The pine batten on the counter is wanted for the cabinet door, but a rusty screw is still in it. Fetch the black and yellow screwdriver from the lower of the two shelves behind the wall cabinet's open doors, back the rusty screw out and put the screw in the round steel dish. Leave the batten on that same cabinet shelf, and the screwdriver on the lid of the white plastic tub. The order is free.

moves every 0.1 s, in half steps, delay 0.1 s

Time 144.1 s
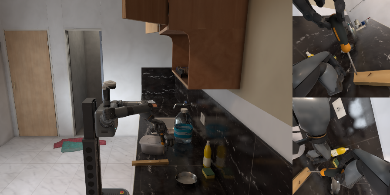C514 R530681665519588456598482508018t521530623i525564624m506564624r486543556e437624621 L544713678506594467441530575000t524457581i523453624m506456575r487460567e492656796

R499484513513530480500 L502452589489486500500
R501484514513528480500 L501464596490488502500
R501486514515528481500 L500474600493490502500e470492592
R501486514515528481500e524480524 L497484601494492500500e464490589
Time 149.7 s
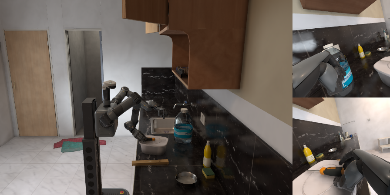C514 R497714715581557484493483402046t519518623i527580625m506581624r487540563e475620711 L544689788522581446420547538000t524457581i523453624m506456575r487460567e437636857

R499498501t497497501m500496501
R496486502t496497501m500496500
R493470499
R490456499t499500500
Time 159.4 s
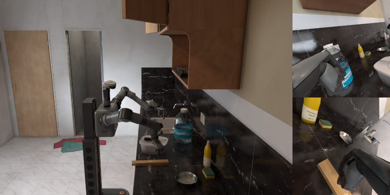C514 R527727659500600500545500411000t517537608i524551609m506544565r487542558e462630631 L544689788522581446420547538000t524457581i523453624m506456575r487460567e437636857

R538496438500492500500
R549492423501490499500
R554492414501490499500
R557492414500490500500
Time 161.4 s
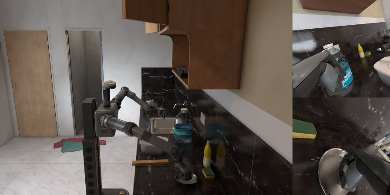C514 R568740595500600499564500423000t517537608i524551609m506544565r487542558e472657631 L544689788522581446420547538000t524457581i523453624m506456575r487460567e437636857

Rt500501500i500499500
Rt500499500i500501500
Rt500498500i500502500
Rt500497500i500503500
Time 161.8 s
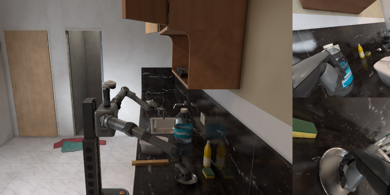C514 R568740595500600499564499423000t517536608i524551609m506544565r487542558e472657631 L544689788522581446420547538000t524457581i523453624m506456575r487460567e437636857

Rt500492500i501510500m500499505r500499504
Rt500488501i501514500m500499507r500499505
Rt500492501m500499507r500499506
Rt500497500m500500505r500500505
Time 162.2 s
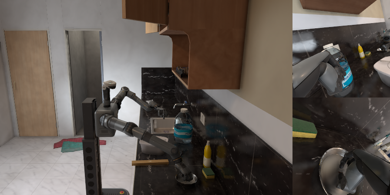C514 R568740595500600499564500423009t517528608i525562609m506543571r487541562e472657631 L544689788522581446420547538000t524457581i523453624m506456575r487460567e437636857

hold
R500498500r500500502
R500486500
R500474500m500500501
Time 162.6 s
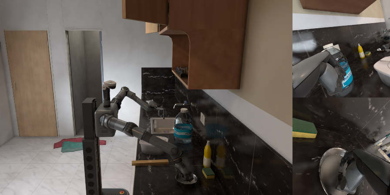C514 R568739595500600499564500423012t517527608i526566609m506543574r487541566e471657631 L544689788522581446420547538000t524457581i523453624m506456575r487460567e437636857

R499470501
R499474501
R500484500
hold
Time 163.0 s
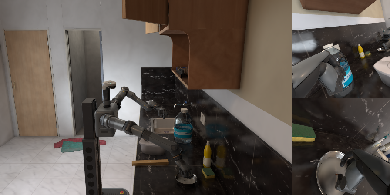C514 R568734595500600499564499423012t517527608i526566609m506543575r487540566e470654630 L544689788522581446420547538000t524457581i523453624m506456575r487460567e437636857

hold
hold
hold
R500496500 L500496500
R500488500e501486501 L500488500e500488500
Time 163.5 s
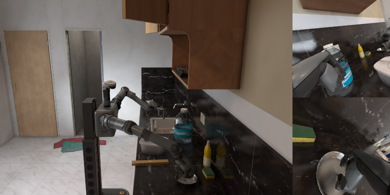C514 R568734595500600499564500423012t517527608i526566609m506543575r487540566e470654630 L544689788522581446420547538000t524457581i523453624m506456575r487460567e437636857

R500476500e501472501 L499476499e500474500
R500464500e500462500 L497464500e500462500
R499454499e499456499 L499454501e497456500
R497444500e497450497 L500444500e497454500
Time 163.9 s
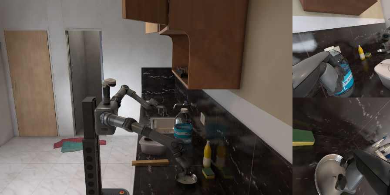C514 R568727595500600500564500423012t517527608i526566609m506543575r487540566e470648630 L544683788522581446420547538000t524457581i523453624m506456575r487460567e437631857

R497448500e497452497 L500446500e497454500
R500454500e500456500 L500454500e499454499
R501462499e501462501 L500464500e500460500
R501462499e501460501 L500462500e500462500
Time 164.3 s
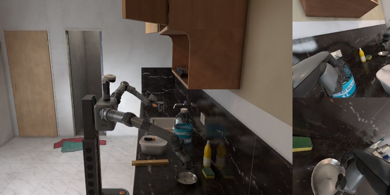C514 R568716595500600500564500423012t517527608i526566609m506543575r487540566e470638630 L544672788522581446420547538000t524457581i523453624m506456575r487460567e437621857

R500460500e500460500 L500460500e499460501
R500458503e500458500 L500460500e500458500
R499460501e500458500 L499460501e500458500
R500458500e500458500 L500458500e500458500
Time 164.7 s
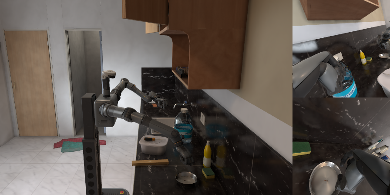C514 R568708595500600499564500423012t517527608i526566609m506543575r487540566e470629630 L544663788522581446420547538000t524457581i523453624m506456575r487460567e437612857

R500458500e500458500 L500458500e500458500
R500458500e499458499 L500458500e500458500
R500458500e500458500 L500456500e499458501
R499462499e501460501 L499462501e500458500
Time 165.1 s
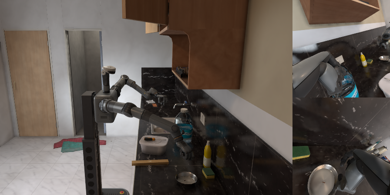C514 R568697595500600500564500423012t517527608i526566609m506543575r487540566e470618630 L544653788522581446420547538000t524457581i523453624m506456575r487460567e437600857

R500474500e501468501 L499474501e501466501
R500488500e501484501 L499488499e501482501
R500498500
hold
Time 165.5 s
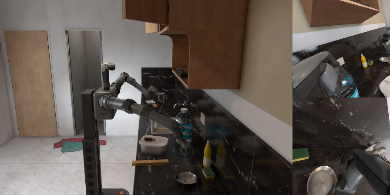C514 R568694595500600499564500423012t517527608i526566609m506543575r487540566e470614630 L544650788522582446420547538000t524457581i523453624m506456575r487460567e437596857

hold
hold
hold
Rt500499501i500502503m500500501 L500498500
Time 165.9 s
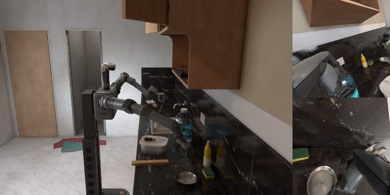C514 R568694595500600499564500423012t517527608i526566609m506543575r487540566e470613630 L544649788522581446420547538000t524457581i523453624m506456575r487460567e437596857

Rt499491510i501512512m500503516
Rt499477515i502527516m500517536
Rt500469513i503531511m500548546
Rt501471505i502525503m500559533
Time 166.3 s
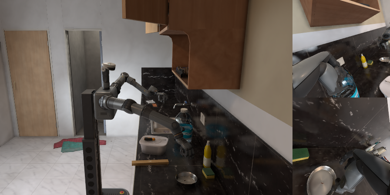C514 R568694595500600499564500423039t516512620i527586624m506550601r487540566e470613630 L544649788522581446420547538000t524457581i523453624m506456575r487460567e437596857

Rt501482500i501512499m500544514
Rt500490498i501506498m500524501
hold
hold
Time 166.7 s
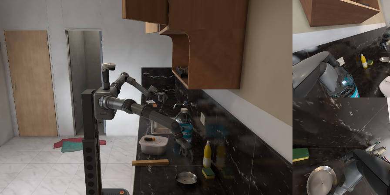C514 R568694595500600499564500423096t517488622i529604624m506604625r487540566e470613630 L544649788522581446420547538000t524457581i523453624m506456575r487460567e437596857

hold
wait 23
R482502513501504496500t500512502i500497500m500495500
R460506529502508491500i499491500m500489500
R437508542504512487500i499491500m500488500
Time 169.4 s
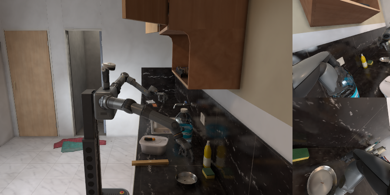C514 R566694596501600500563499422096t517489622i529601625m506606625r487540566e469612629 L544649788522582446420547538000t524457581i523453624m506456575r487460567e437596857

R423512551505516486500t500506500i499494498m500489500
R415514557506518484500t500504500i500501499m500495500e442466468
R413514559506520484500t500502500m500499500e438480467
R415516557506520484500t500507501i500497501m500497500r500500499e444486473
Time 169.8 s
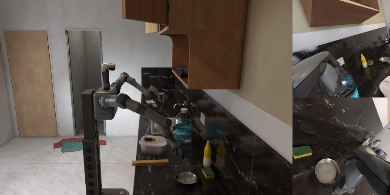C514 R551697607513599503554495416075t517501624i528591625m506592625r487540566e458602623 L544649788522581446420547538000t524457581i523453624m506456575r487460567e437596857

R416516559506518484500t500501500i500498500m500499500r500500501
R416516559506518484500
R416516559505520483500r500500501
R416518559505520483500
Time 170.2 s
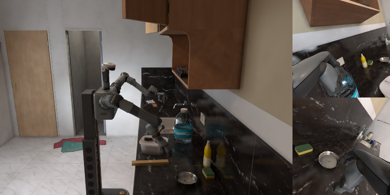C514 R533700620526596505541493409071t517503624i528591625m506591625r487540567e446600617 L544649788522581446420547538000t524457581i523453624m506456575r487460567e437596857

R416518559506518484500
R413522559506518484500
R416524559505518486500
R420530557505516486500e533514509
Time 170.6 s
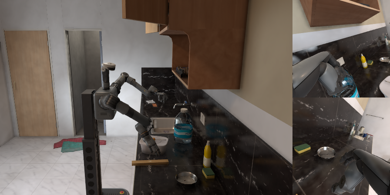C514 R515704633540592504527493404072t517502624i528591625m506591625r487540567e441601615 L544649788522581446420547538000t524457581i523453624m506456575r487460567e437596857

R422538556504514487500
R424548556504512490500
R427554553504512490500
R431556551504510493500e579562538
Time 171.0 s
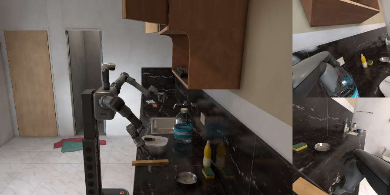C514 R498712646549587502516493401072t517502624i528591625m506591625r487540567e451607617 L544649788522581446420547538000t524457581i523453624m506456575r487460567e437596857

R438552546503508494500e572564539
R451542536503506494500
R464530524501504496500
R481516512
